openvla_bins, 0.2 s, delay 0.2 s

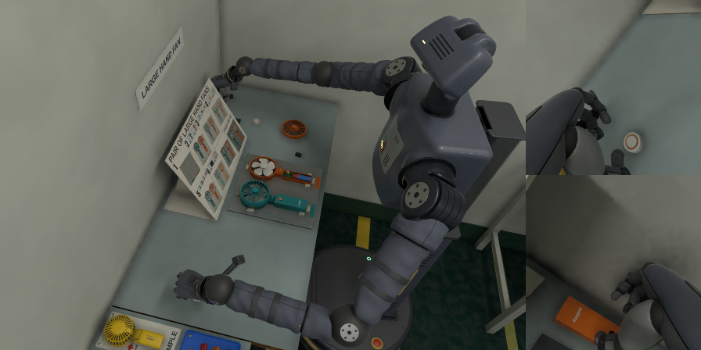R -198 -305 1680, -14 63 77, -97 -24 1, 30, tips 15 16 125, 15 77 125, 6 44 74, -10 40 66, -21 40 59. L -196 339 1169, -8 63 77, 82 49 -31, 23, tips 17 -20 106, 16 -73 108, 6 -44 74, -10 -40 66, -22 -39 60. Base. Camera 1169, 6 -64 -76

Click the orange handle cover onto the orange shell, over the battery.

127 138 140 128 128 128 79 128 128 128 128 128 128 128 128 128 128 128 128 128 128 128 128 128 128 128 128 128 62 128 128 128 128 128 128 128 128 128 128 128 128 128 128 128 128 128 128
